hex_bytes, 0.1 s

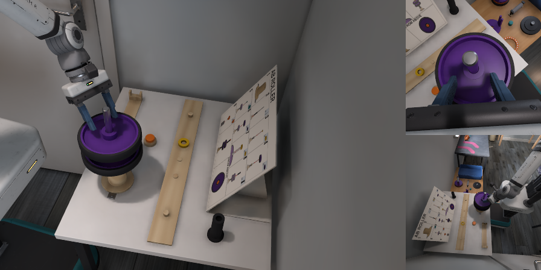R -215 704 693, 36 87 -34, -69 1 -72, 59. Camera 952, 5 73 68, 100 -7 0

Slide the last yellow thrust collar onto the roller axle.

7DE74976580C7F07C56D5
